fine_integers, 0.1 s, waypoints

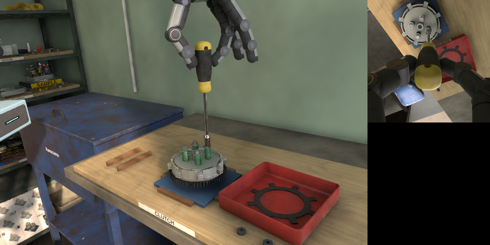R 727 3 309, 0 0 -100, 94 34 0, 26, tips 0 -27 176, 30 95 176, 0 23 178, -30 94 177. Camera 723 -590 371, -7 94 -32, 100 5 -7
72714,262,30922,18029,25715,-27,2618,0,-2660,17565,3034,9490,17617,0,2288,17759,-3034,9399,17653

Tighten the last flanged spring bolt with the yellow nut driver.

72674,273,30920,20930,23419,-8,1135,0,-1258,17131,3034,9453,17633,0,77,16942,-3034,9377,17689
